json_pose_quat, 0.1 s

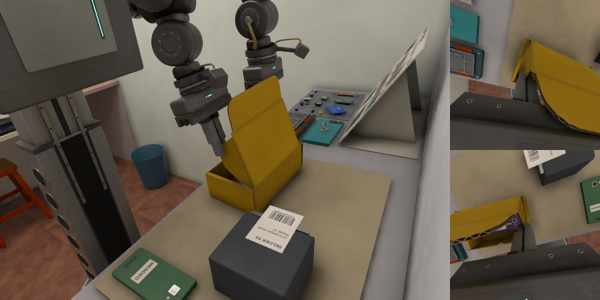R 464 39 146, 30 0 -96, -10 -99 -4, 2. L 486 215 153, 10 -1 -99, 4 -100 1, 2. Base. Camera 759 -339 404, -53 70 -48, 83 55 -11
{"right": {"position": [0.464, 0.039, 0.146], "rotation": [0.010, -0.987, 0.053, -0.149], "gripper": 0.002}, "left": {"position": [0.486, 0.215, 0.153], "rotation": [0.005, 0.998, 0.022, 0.050], "gripper": 0.002}, "base": [0.000, 0.000, 0.000]}

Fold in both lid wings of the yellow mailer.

{"right": {"position": [0.457, 0.040, 0.134], "rotation": [0.003, -0.981, 0.035, -0.190], "gripper": 0.000}, "left": {"position": [0.470, 0.218, 0.138], "rotation": [0.010, 0.988, 0.004, 0.152], "gripper": 0.001}}
